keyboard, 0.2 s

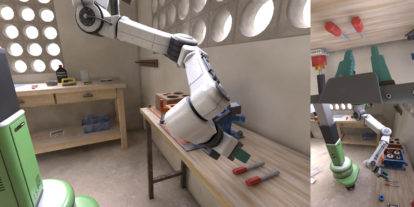R 232 264 392, 75 60 28, -35 0 94, 31. Base. Camera 335, -1 27 96, 100 3 0

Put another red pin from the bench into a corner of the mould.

> d1 f18 q1
